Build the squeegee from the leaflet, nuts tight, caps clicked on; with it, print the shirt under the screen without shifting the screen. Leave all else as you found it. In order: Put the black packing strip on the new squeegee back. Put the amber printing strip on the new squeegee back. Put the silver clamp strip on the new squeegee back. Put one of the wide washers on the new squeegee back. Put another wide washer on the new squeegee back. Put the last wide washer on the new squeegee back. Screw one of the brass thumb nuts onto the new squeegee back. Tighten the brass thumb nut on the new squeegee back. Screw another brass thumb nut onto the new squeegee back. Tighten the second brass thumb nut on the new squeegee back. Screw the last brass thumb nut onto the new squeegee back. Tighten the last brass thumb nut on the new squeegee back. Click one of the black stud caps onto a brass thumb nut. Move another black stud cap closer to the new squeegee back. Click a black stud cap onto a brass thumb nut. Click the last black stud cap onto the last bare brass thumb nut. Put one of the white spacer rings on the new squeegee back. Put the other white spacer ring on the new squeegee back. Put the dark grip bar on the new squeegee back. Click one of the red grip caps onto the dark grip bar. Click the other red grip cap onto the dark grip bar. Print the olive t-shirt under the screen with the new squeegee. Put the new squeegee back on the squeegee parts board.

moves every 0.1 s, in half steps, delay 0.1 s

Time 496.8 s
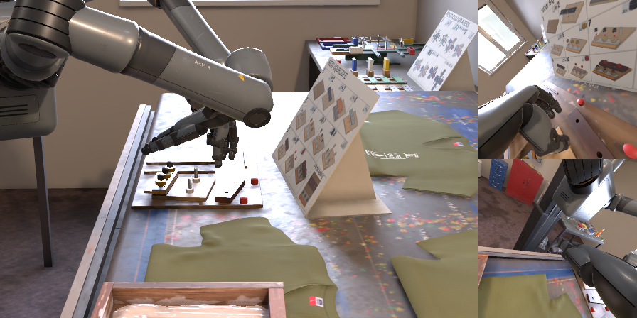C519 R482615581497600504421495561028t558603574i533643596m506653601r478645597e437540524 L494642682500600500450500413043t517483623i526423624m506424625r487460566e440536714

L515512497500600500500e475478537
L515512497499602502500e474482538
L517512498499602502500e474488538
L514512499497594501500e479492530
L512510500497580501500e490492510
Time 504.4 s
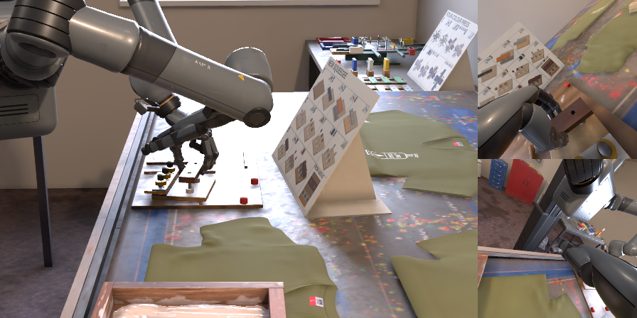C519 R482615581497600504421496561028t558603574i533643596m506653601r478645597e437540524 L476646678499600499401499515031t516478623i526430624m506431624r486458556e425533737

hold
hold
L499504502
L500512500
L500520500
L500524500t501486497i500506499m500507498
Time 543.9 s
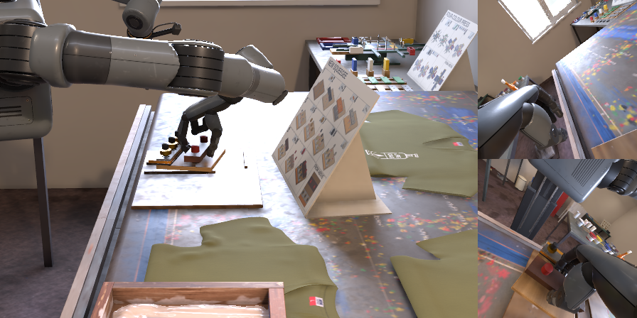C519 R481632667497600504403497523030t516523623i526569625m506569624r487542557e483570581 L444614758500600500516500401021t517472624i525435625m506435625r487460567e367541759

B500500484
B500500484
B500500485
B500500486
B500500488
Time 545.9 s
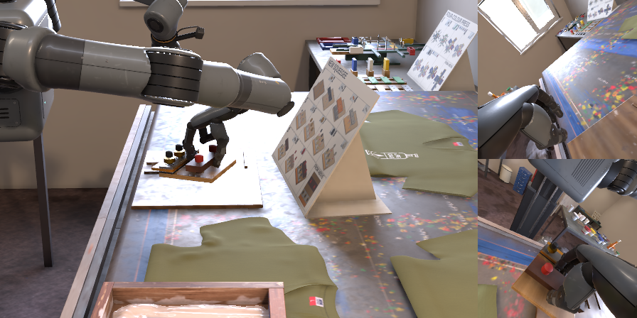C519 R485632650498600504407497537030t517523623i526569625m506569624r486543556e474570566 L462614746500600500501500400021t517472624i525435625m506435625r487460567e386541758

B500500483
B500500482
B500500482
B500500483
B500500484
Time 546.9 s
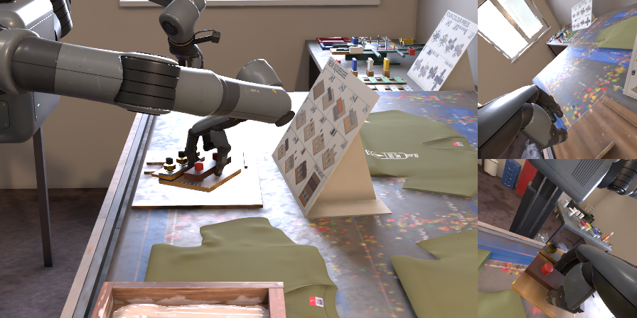C519 R486632637499600505412497548030t517523623i526569625m506569624r486543556e466570555 L475614735500600500489500401021t517472624i525435625m506435625r487460567e401541756

B500500493
B500500495
hold
B500500499
B500500497
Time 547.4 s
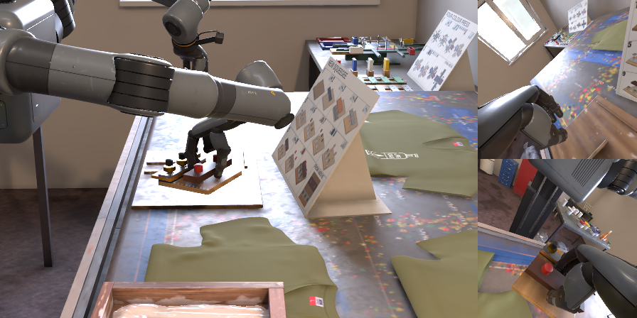C519 R487632635499600505413497549030t517523623i526569625m506569624r486543556e465570553 L477614733500600500487500401021t517472624i525435625m506435625r487460567e403541756

B500500494
B500500491
B500500489
B500500486
B500500484
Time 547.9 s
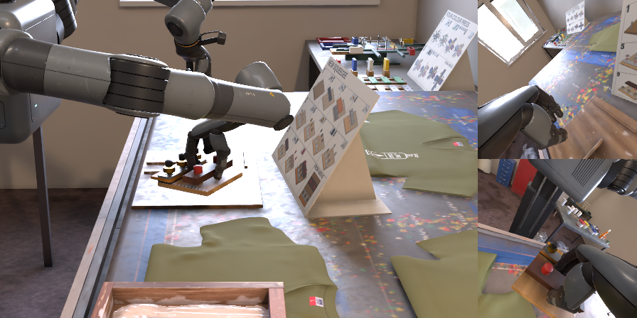C519 R487632632499600505414497552030t517523623i526569625m506569624r486543556e462570550 L479614730500600500485500401021t517472624i525435625m506435625r487460567e407541755

B500500484
B500500484
B500500484
B500500484
B500500485
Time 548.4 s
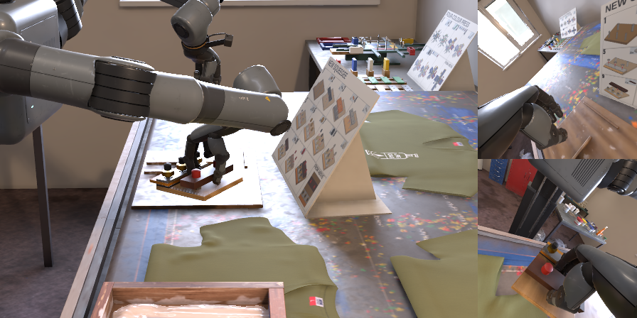C519 R486632625499600505418497557030t517523623i526569625m506569624r486543556e457570545 L485614724500600500479500402021t517472624i525435625m506435625r487460567e414541752

B500500487
B500500489
B500500492
B500500495
hold
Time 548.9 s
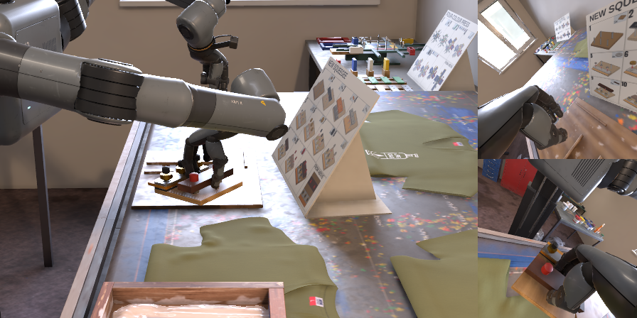C519 R486632620499600505420497560030t517523623i526569625m506569624r486543556e453570542 L489614719500600500475500403021t517472624i525435625m506435625r487460567e419541751

hold
hold
R498496495
R496492486500498496500
R491484463500494488500
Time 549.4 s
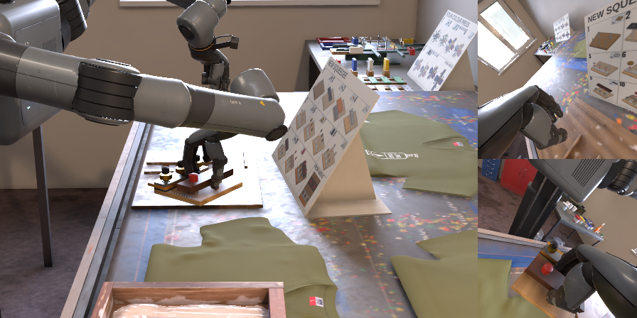C519 R486632619501600504420498560030t517523623i526569625m506569624r486543556e453569541 L489615719500600500474500403021t517472624i525435625m506435625r487460567e419541751

R486474439501488482500
R480468420499486477500
R476466407498484471500
R476466402496482470500
R476468400496482470500t504531490i498481494
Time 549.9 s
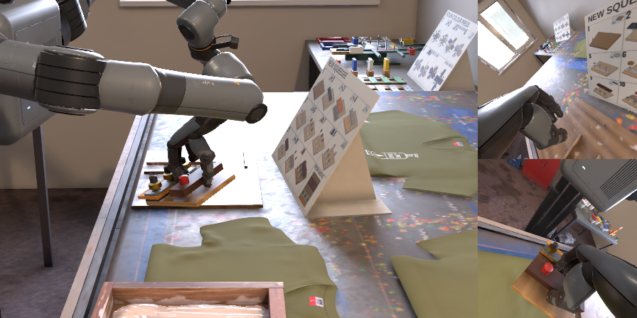C519 R481624598524597504415520549030t517523623i526569625m506569624r486543556e439559522 L489614719500600500474500403021t517472624i525435625m506435625r487460567e419541751

R476476400493484471500 L500500500
R475484397491484470500
R477486396491482470500
R476488395490482469500
R476492398490484469500
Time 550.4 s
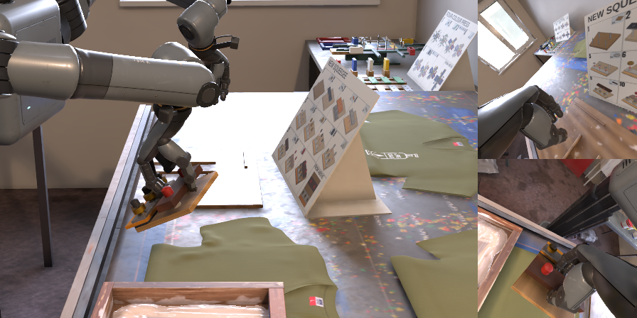C519 R475620570551586502418548532030t517523623i526569625m506569624r486543556e411550507 L489615719500600500474500403021t517472624i525435625m506435625r487460567e419541751

R476492400490486469500
R476496402489488471500
R477500405486488472500
R479504413487488474500
R482508417487490474500
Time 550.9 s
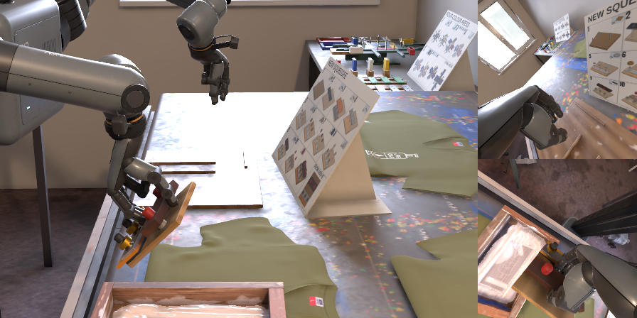C519 R470619544573568501432572516030t517523623i526569625m506569624r486543556e380542506 L489614719500600500474500403021t517472624i525435625m506435625r487460567e419541751

R481510419487492474500 L499500502
R481510419488492475500e424482526 L500500500
R481508428489494478500
R486506442490496481500
R490504460492496489500
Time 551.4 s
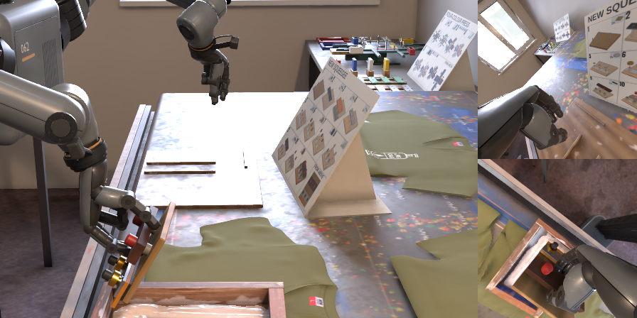C519 R466622525586551500449586503030t517523623i526569625m506569624r486543556e363536513 L489614718500600500474500403021t517472624i525435625m506435625r487460567e419541751

R495500481496498495500
R498498495
hold
hold
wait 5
R497508501
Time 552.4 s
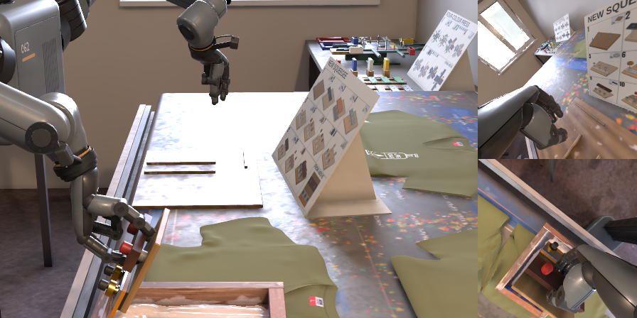C519 R465622522587549500451587501030t517523623i526569625m506569624r486543556e361536514 L489615719500600500474500403021t517472624i525435625m506435625r487460567e419541751

R495518502500498500500
R490532501
R489540503499498497500
R495538504
R504526502500498500500
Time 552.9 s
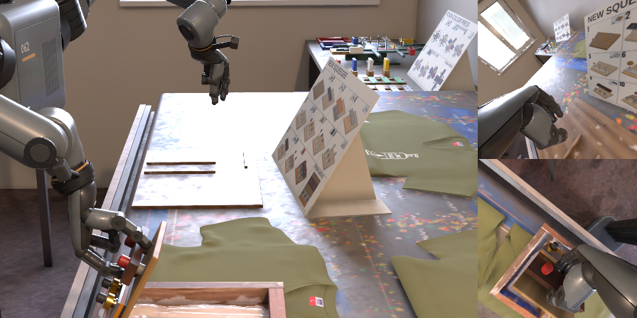C519 R464630523588548501452588500030t517523623i526569625m506569624r486543556e365537512 L489614719500600500474500403021t517472624i525435625m506435625r487460567e419541751

R509512500
R509504500
hold
hold
R499496502
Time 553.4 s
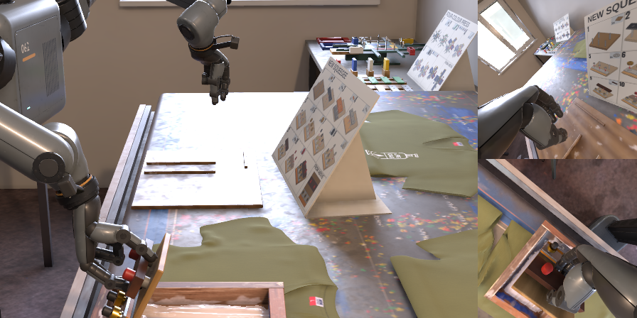C519 R466633522588548501452588500030t517523623i526569625m506569624r486543556e367538510 L489615719500600500474500403021t517472624i525435625m506435625r487460567e419541751

hold
hold
R500502500
R500508500
R500516500
R500520500
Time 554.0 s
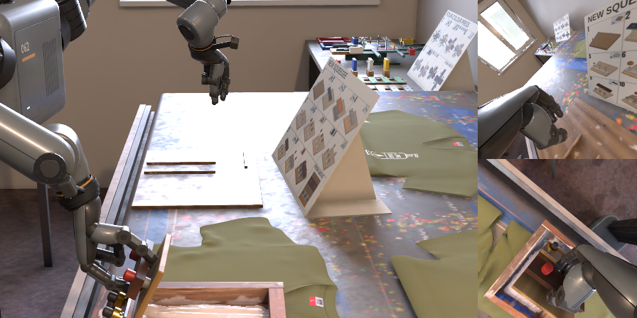C519 R466634523588548501452588500030t517523623i526569625m506569624r486543556e369539510 L489614719500600500474500403021t517472624i525435625m506435625r487460567e419541751

R504518502
R509512500
R515506502
R520504502
R520502502
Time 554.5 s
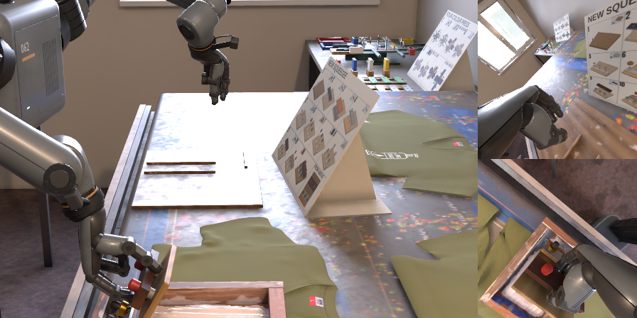C519 R468638523588548501452588500030t517522623i525569624m506569624r486543556e373541508 L489614719500600500474500403021t517472624i525435625m506435625r487460567e419541751

R518500501
R511500501 L499500502
hold
hold
hold
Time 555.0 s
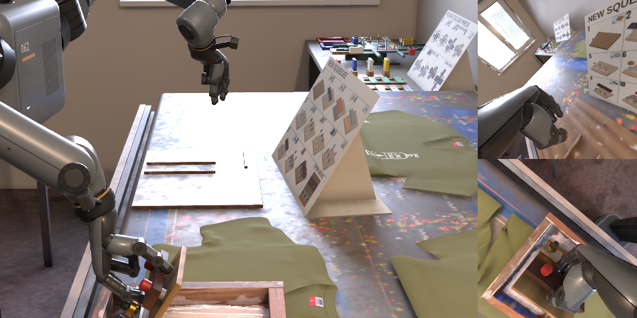C519 R471638523587549501451587500030t517522623i525568624m506568624r486543556e375542507 L489615719500600500474500403021t517472624i525435625m506435625r487460567e419541751

R503502499
R504504500
R507504499
R509504500
Rt503532489m500486495
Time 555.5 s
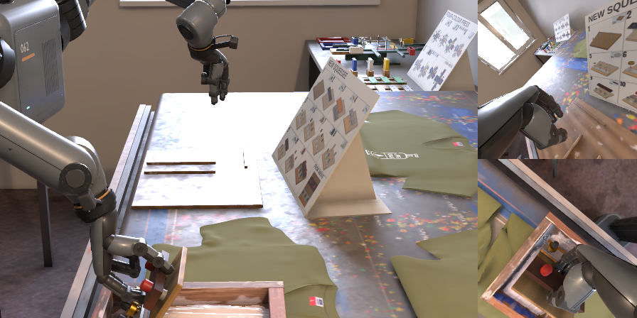C519 R472638523587549501451587500030t516522623i525568624m506568624r486543556e376542507 L489614719500600500474500403021t517472624i525435625m506435625r487460567e419541751

hold
hold
R505504498499498493500
R510506499
R521508500500500491500
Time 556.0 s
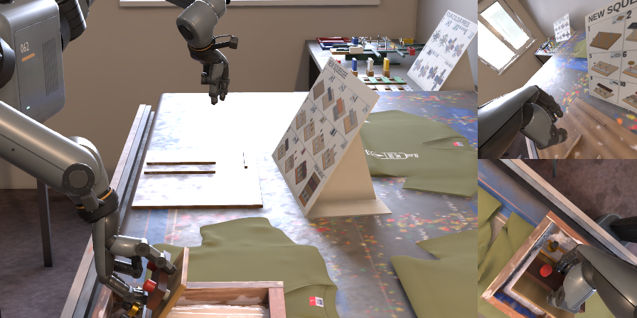C519 R473639523588548502452588499030t516521624i525567624m506568624r486543556e377543506 L489614719500600500474500403021t517472624i525435625m506435625r487460567e419541751

R530506499500500491500 L502500496
R540506497 L504500497
R546504500499500493500t505535489i499485495m500488496 L503500499
R548504499
R548504499
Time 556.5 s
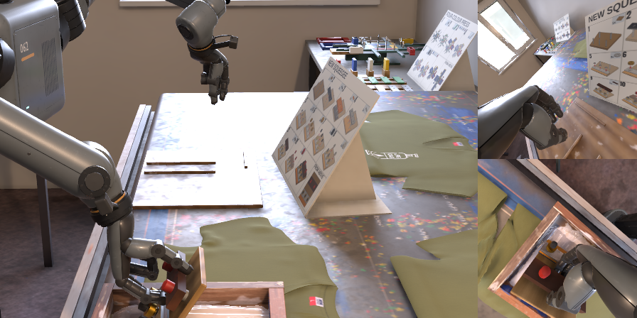C519 R481639523589545501455589499030t515520624i525566624m506567623r486543556e384546505 L489614719501600500474500403021t517472624i525435625m506435625r487460567e419541751

R548504499
R551504499
R551506499
R550506500
R550504500e540510502
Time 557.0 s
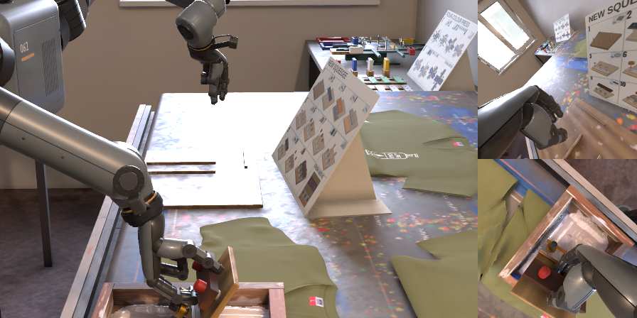C519 R493639523589545501455589499030t515520624i525566623m506566623r486543556e393550504 L488614719501600500474500403021t517472624i525435625m506435625r487460567e419541751

R551506499t506536488i499486496m500490497
R551506499
R547506498 L504500497
R548506499
R549506498
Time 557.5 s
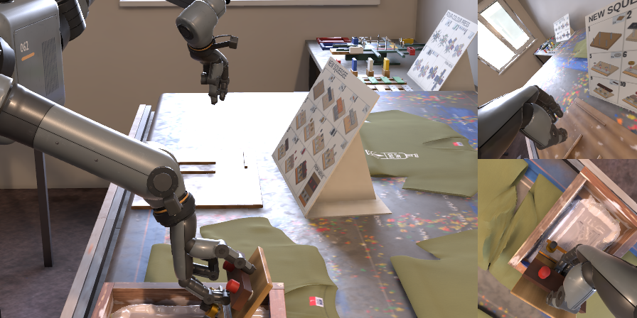C519 R505639523589545501455589499030t516520624i525566624m506566623r486543556e403553504 L489614719501600500474500403021t517472624i525435625m506435625r487460567e419541751

R547504498
R542500498
R528488499
R509474500 L500500500
R493462501
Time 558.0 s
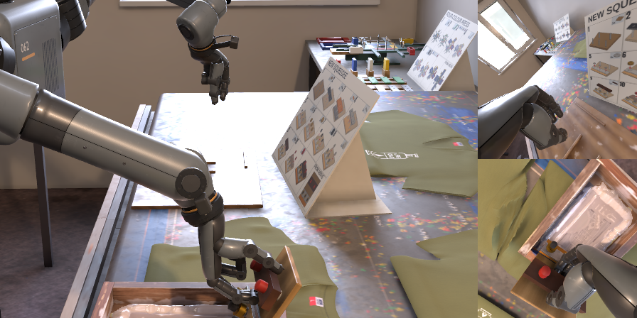C519 R514637523590544501456590499030t516521624i525567624m506568624r486543556e408555505 L489614719500600500474500403021t517472624i525435625m506435625r487460567e419541751

R481454501t505533489i499482494m500486495
R468446500
R454444500t505530490m500484494
R436458499500500504500
R421474498500500509500
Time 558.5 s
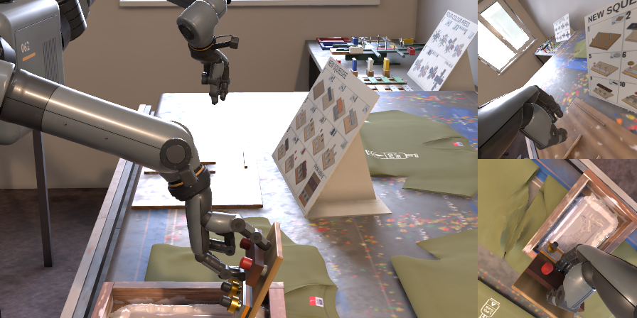C519 R506625523590543501457590499030t517523623i526570625m506570625r486543556e395548504 L489614719500600500474500403021t517472624i525435625m506435625r487460567e419541751

R410490498500500512500
R404498500500500512500
R402502499499498513500
R405500498499498513500
R423500499500500512500
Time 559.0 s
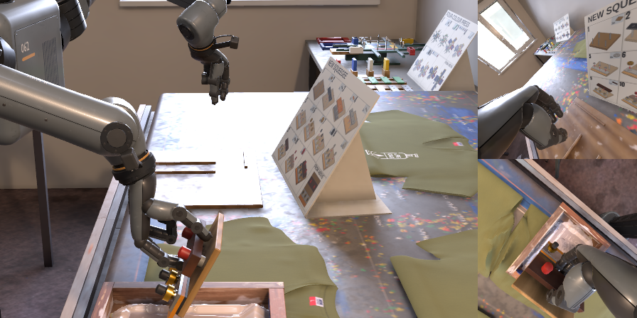C519 R481624522585552501448585499030t517524623i526570625m506570625r486543556e376541507 L489614719500600500474500403021t517472624i525435625m506435625r487460567e419541751

R446500502501500510500 L499500502
R474500502e479500505
Rt503530490
R500498500
hold
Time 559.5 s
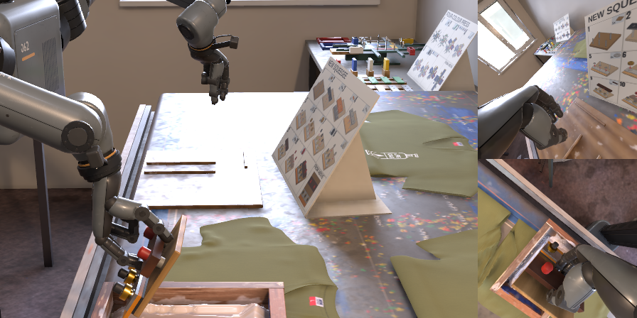C519 R472624523583556502444583499030t517524623i526570625m506570625r486543556e371540509 L489614719500600500474500403021t517472624i525435625m506435625r487460567e419541751

R497498501
R496498500
R491506500499500502500 L500500500
R487516499498500504500
R479528500497500505500
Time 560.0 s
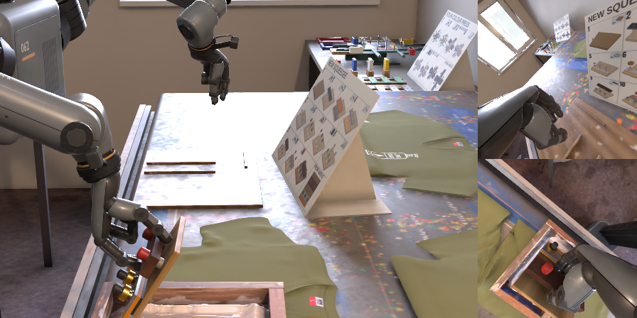C519 R470626523582557502443582499030t517524623i526570625m506570625r486543556e371540509 L489614719500600500474500403021t517472624i525435625m506435625r487460567e419541751

R474536502497500505500
R480536503
R490532501500500504500
R498524499
R500520500500500500500
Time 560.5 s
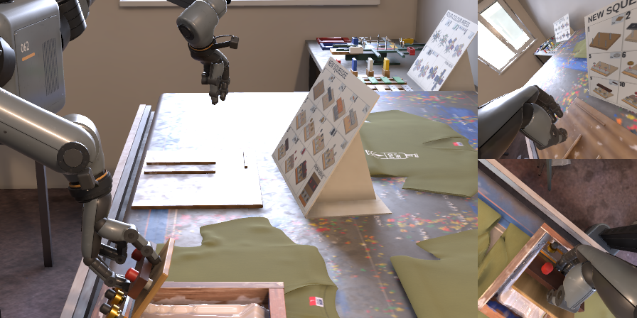C519 R467635523580560501440580498030t517524623i526570625m506570625r486543556e373541508 L489614719500600500474500403021t517472624i525435625m506435625r487460567e419541751

R500516500
R501512503499500497500
R506508501500500491500
R512506502500500484500
R516504500500500484500
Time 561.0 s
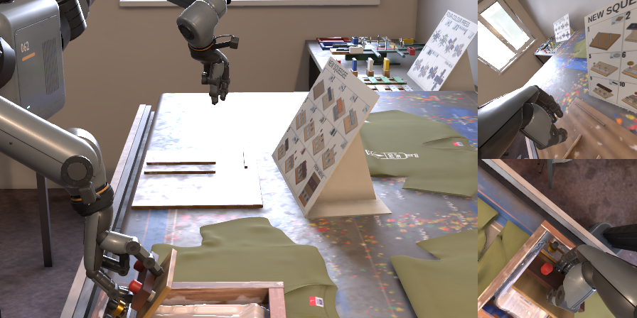C519 R468639523583556501445583498030t517523623i526569624m506569624r486543556e375542507 L489614719500600500474500403021t517472624i525435625m506435625r487460567e419541751

R518504501501500487500
R516504500500500491500 L500500500
R513504501t503533489 L500500500
R509504500
R507504499
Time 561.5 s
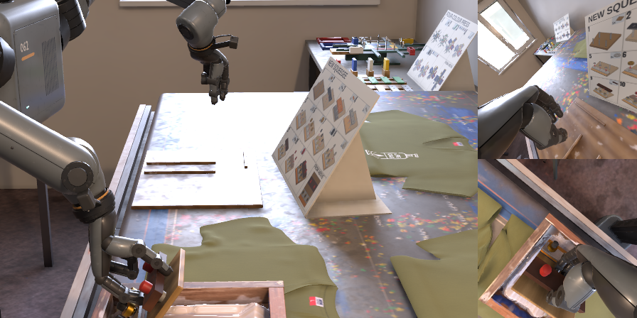C519 R471639523587550501451587498030t516522624i525568624m506568624r486543556e377542506 L489614719501600500474500403021t517472624i525435625m506435625r487460567e419541751

hold
hold
R509502500499500493500
R514502499500500488500
R525502500
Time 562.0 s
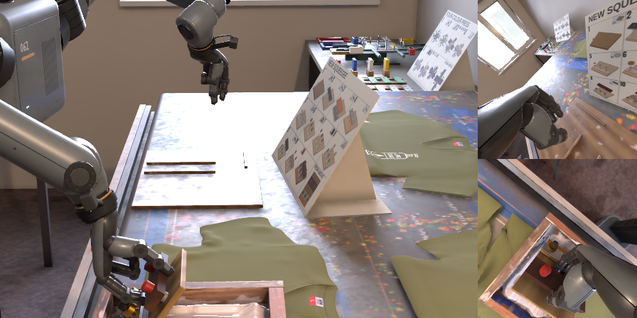C519 R472639523587548501452587498030t516521624i525568624m506568624r486543556e377543506 L489614719501600500474500403021t517472624i525435625m506435625r487460567e419541751

R535502499500500491500
R544504499
R546504500499500493500
R548504499t505534488i499484495m500488496
R550504500
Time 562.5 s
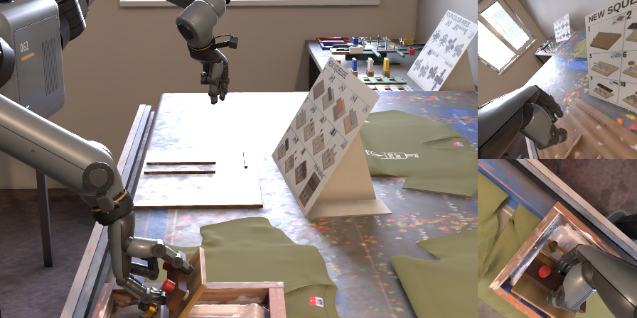C519 R481639523589545501455589498030t516521624i525567624m506567623r486543556e385546504 L489614719501600500474500403021t517472624i525435625m506435625r487460567e419541751

R549504498
R549504498
R549504498
R550504500
R550504500
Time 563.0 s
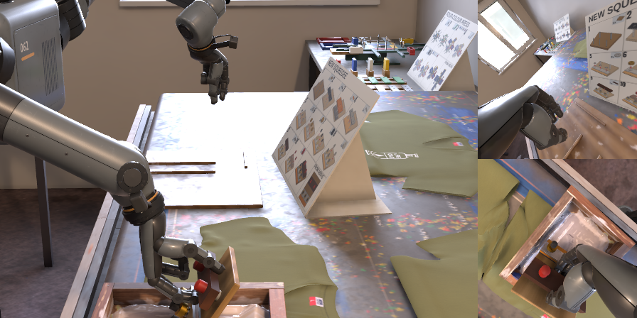C519 R493639523589545501455589498030t516521624i525567624m506567623r486543556e394550504 L489614719501600500474500403021t517472624i525435625m506435625r487460567e419541751

R551504499
R551506499
R550506500
R550506500
R550506500e541510509
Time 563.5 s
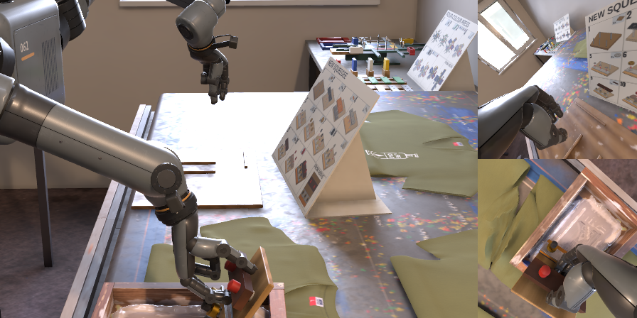C519 R506638523589545501455589498030t516521624i525567624m506567623r486543556e404554504 L488614719501600500474500403021t517472624i525435625m506435625r487460567e419541751

R548504499
R542498498
R524488497
R507472499 L501500498
R493458501
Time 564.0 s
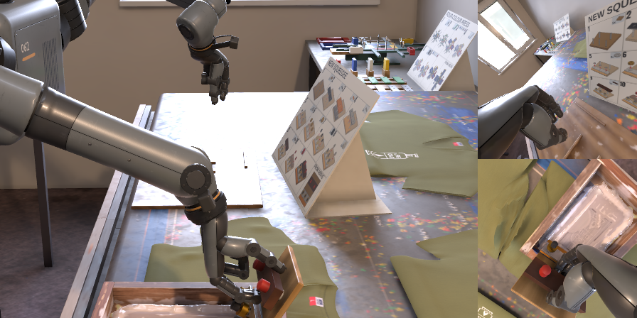C519 R515637523589545501455589498030t516522624i525568624m506568624r486543556e409554506 L489615719500600500474500403021t517472624i525435625m506435625r487460567e419541751

R484446500
R475436500t504531489m500484494
R472430501
R475442500
R482458499
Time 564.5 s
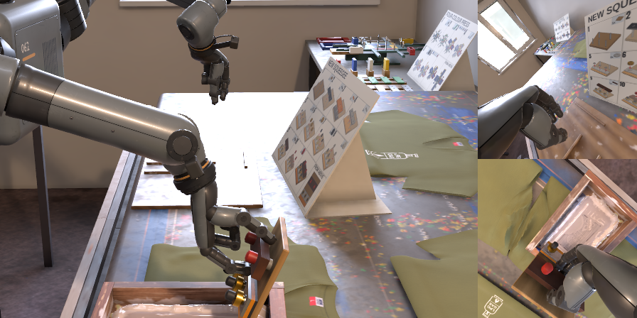C519 R509622523590543501457590498030t517523623i526569624m506570625r486543556e399548505 L489614719500600500474500403021t517472624i525435625m506435625r487460567e419541751

R491478500 L500500500
R499490502
hold
hold
hold
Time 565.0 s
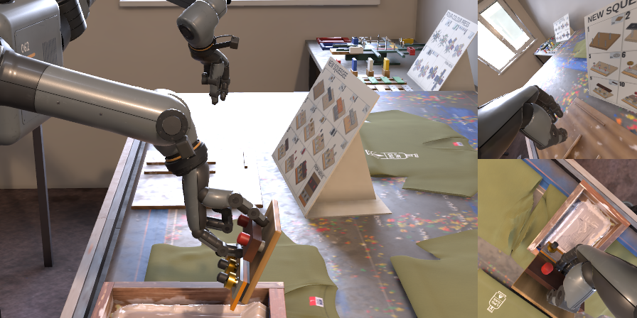C519 R508618523590543501457590498030t517523623i526569624m506570625r486543556e398547505 L489614718500600500474500403021t517472624i525435625m506435625r487460567e419541751

R499498502 L496500503
hold
L499500502 B500500503
B500500506
B500500510
